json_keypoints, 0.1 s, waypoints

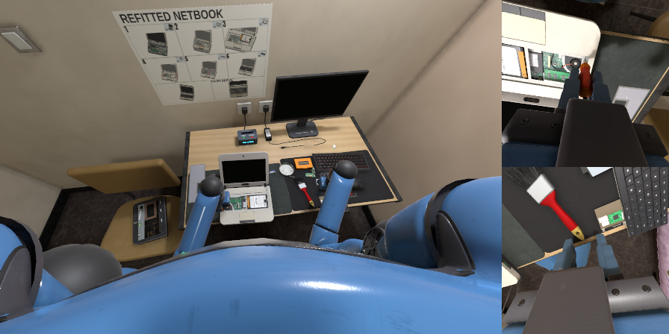R 357 -364 855, 0 1 -100, -18 -98 -1, 32. L 332 109 859, 0 0 -100, 0 100 0, 20. Base. Head -5 60. Camera 95 -5 1614, 50 -4 -87, -8 -100 0
{"right": {"points": [357.9, -364.5, 975.2, 362.1, -337.8, 855.4, 352.5, -389.4, 855.1]}, "left": {"points": [331.4, 108.3, 978.9, 331.6, 128.7, 859.0, 331.6, 89.1, 858.8]}, "base": [0.0, 0.0, 0.000], "head": [-0.081, 1.051]}

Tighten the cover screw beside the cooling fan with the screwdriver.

{"right": {"points": [357.7, -364.3, 975.1, 362.9, -337.9, 855.2, 352.6, -389.3, 854.9]}, "left": {"points": [332.2, 108.1, 986.2, 332.6, 118.9, 866.2, 331.1, 98.8, 866.1]}, "base": [-0.1, 0.0, 0.000], "head": [-0.091, 1.051]}
